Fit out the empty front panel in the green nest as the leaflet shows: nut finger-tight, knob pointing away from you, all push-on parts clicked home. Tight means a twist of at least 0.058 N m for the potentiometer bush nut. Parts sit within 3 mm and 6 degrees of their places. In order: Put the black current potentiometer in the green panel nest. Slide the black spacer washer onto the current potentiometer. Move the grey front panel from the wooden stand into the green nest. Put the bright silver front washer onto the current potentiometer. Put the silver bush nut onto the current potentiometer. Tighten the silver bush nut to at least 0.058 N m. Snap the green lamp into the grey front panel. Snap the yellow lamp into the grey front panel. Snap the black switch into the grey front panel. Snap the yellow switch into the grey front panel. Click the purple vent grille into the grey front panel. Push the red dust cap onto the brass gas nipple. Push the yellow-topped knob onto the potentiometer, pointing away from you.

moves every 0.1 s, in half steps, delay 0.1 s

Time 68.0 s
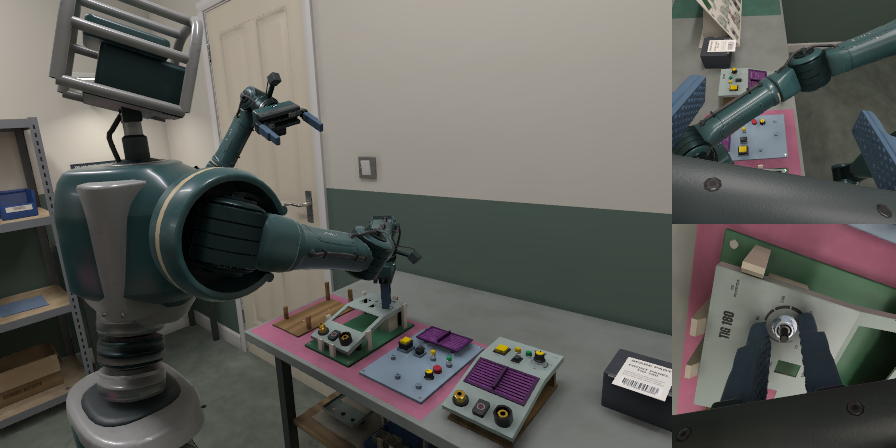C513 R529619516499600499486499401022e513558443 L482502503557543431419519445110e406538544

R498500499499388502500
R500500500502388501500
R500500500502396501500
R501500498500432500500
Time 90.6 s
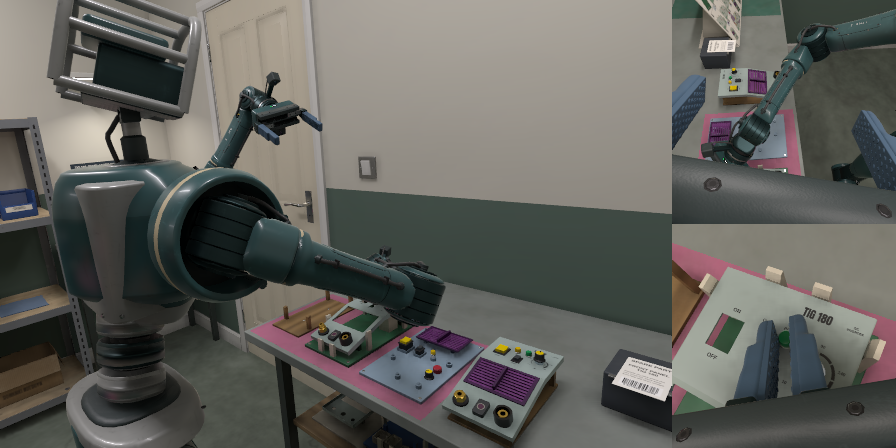C513 R528618525514567573598499482010e531567411 L482502503557543431419519445110e406538544

R500500500496500502507
hold
hold
R501494498500500500515
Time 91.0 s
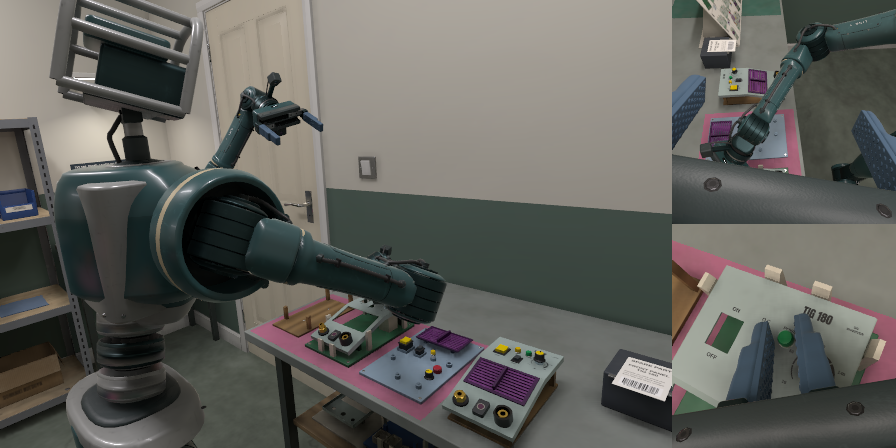C513 R528618525513568572598500482017e531566412 L482502503557543431419519445110e407538544

R506472490497506500500
R515452476497512500500
R530460447497520500500
R544486419496524502500
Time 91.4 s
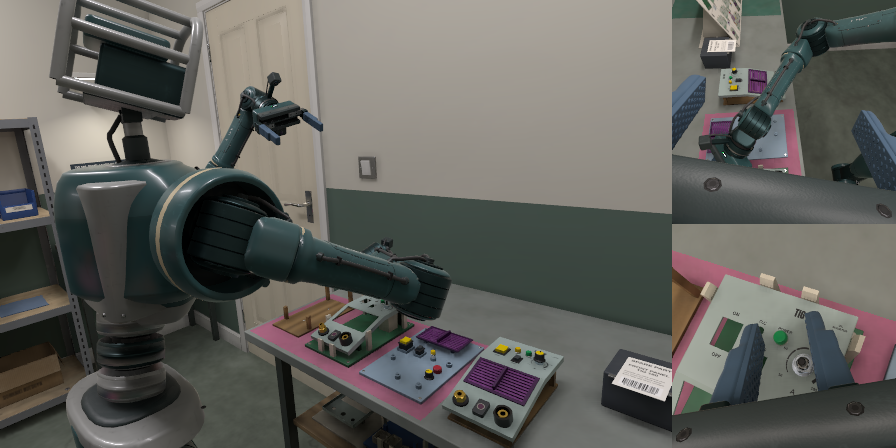C513 R530611521517569570597500476032e533564410 L482502503557543430419519445110e407538544

R551500404495526503500
R551502401495526503500
R551502401494526500500
R551502401494526500500
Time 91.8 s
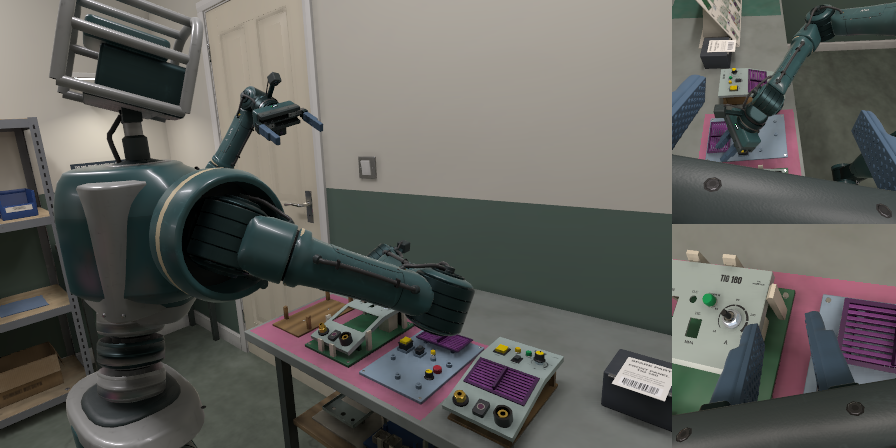C513 R541610501529572563591500458032e537562395 L482502503557543430419519445110e407538544

R549502403495526503500
R550504406495526503500
R541514419495526503500
R531526440495526503500
